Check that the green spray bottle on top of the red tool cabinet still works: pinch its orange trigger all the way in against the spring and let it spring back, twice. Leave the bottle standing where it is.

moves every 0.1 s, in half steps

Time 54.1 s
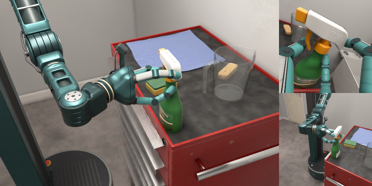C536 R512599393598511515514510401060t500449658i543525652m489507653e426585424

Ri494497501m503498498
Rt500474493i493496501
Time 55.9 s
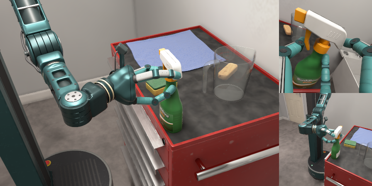C536 R512599393598510515514510401060t500448657i543525653m489506653e426585424

Rt500530495i496497501
Rt500530494i494497500
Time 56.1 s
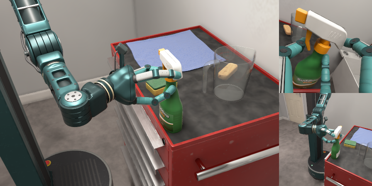C536 R512599393598510515514510401060t500449656i544525653m489507653e426585424

Rt500530494i492496499m502499499
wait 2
Rt500480498i513508500m492504500
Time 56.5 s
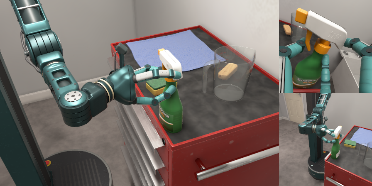C536 R512599393598510515514510401060t500449656i543525653m488507653e426585424

Rt500481498i512507500m493504499
Rt500474496i516509499m493504499
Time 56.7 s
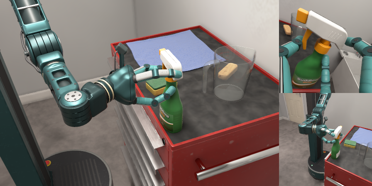C536 R512598393598510515514510401079t500434655i551529654m485509652e426585424

Rt500479494i509505500m492505499
Rt500485496i505503501m496502501
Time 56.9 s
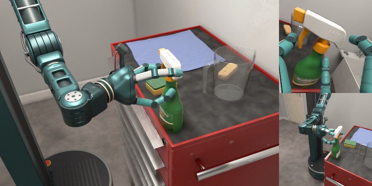C536 R512599393598510515514511402098t500419651i559534653m480511651e426585424

Rt500496500i504502501m499500501
Rt500502503i505503500m502499501
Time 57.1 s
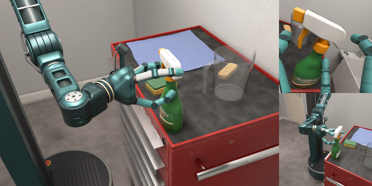C536 R512599393598510515514511402103t500415650i560535654m479512652e426585424

Rt500502503i506504500
Rt500498501i506504499
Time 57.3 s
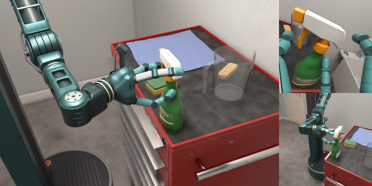C536 R512599393598510515514511402103t500417653i564537654m480511652e426585424

Rt500494499i506504499
Rt500494498i506504499
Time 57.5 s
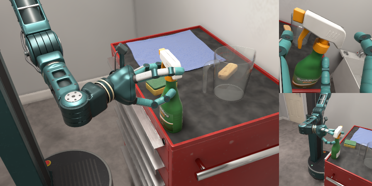C536 R512599393598510515514511402107t500415653i567539654m481511652e426585424

Ri506503499
R498500500t500499499
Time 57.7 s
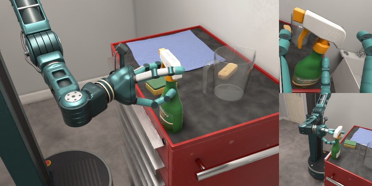C536 R512599393598510515514511402113t500411652i572541653m481511652e426585424

R488500497t500501500
R474498495
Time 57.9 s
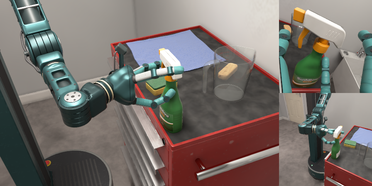C536 R511599392598510515514511402114t500411651i573542653m481511652e426585424

R458494494500504500500
R444494497500508500500
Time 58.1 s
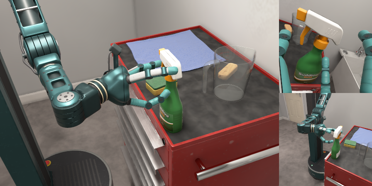C536 R507598392599511514512511401113t500412652i573542652m481511652e423588425

R431492503500516500500t500501500
R423490509500524500500
